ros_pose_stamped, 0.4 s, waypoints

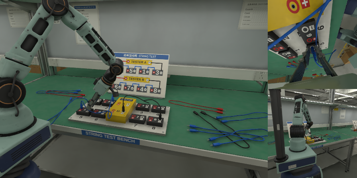R 383 -95 916, -7 58 -81, -99 -11 0, 23. Base. Camera -326 -640 1357, 86 35 -37, 37 -93 -1
pose: {position: {x: 0.3826, y: -0.0946, z: 0.9164}, orientation: {x: -0.710, y: 0.635, z: 0.227, w: 0.203}}
gripper: {position: 0.0231}
base: {forward: 0.0000, left: 0.0000, turn_left: 0.000}

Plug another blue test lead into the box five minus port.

pose: {position: {x: 0.3839, y: -0.1042, z: 0.9451}, orientation: {x: -0.715, y: 0.631, z: 0.225, w: 0.199}}
gripper: {position: 0.0281}
base: {forward: -0.0001, left: -0.0001, turn_left: 0.000}
